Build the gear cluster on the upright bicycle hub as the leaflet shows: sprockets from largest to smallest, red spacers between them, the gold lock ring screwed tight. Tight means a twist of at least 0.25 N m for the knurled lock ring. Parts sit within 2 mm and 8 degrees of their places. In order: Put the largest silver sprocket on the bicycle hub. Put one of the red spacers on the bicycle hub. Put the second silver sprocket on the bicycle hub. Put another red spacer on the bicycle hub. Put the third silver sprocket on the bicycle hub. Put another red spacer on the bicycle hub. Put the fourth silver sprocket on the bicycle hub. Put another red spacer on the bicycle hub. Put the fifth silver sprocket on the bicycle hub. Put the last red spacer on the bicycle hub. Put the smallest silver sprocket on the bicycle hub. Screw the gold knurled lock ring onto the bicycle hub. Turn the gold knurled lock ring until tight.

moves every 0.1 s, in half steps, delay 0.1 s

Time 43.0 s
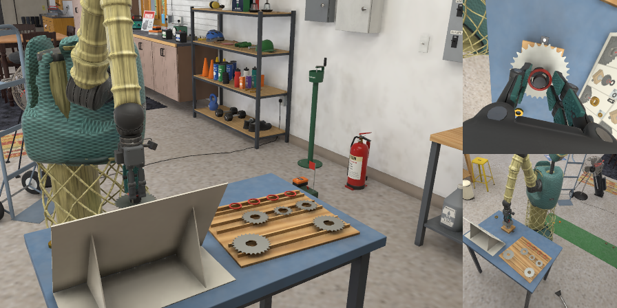C520 R429647557500600500544500410040e412477597

R500510500
R500510500
R500508500
R500508500
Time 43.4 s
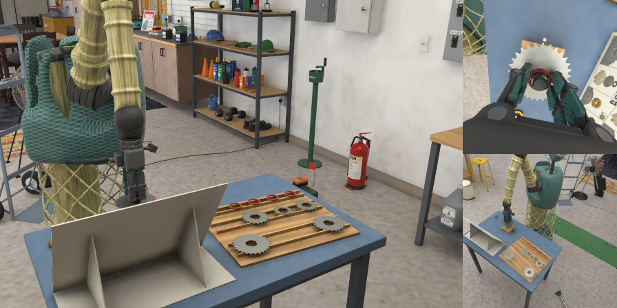C520 R429649557500600500544500410040e413478595

R498510502
R500510502
R500510500
R500508500
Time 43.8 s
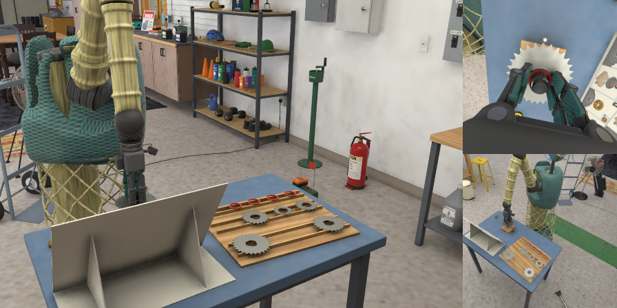C520 R429652558500600500544500410040e414479593

R500506500
hold
hold
R500500500
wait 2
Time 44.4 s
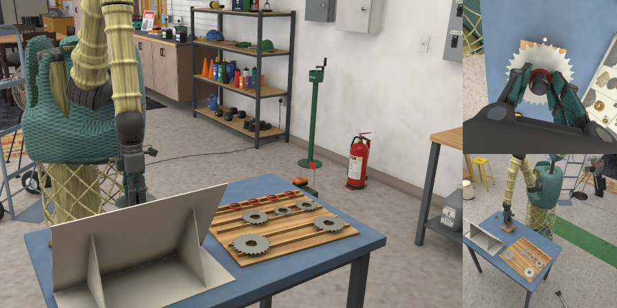C520 R429652557500600500544500410040e414480592

hold
R500500500500500500515
R500502500
R500502502
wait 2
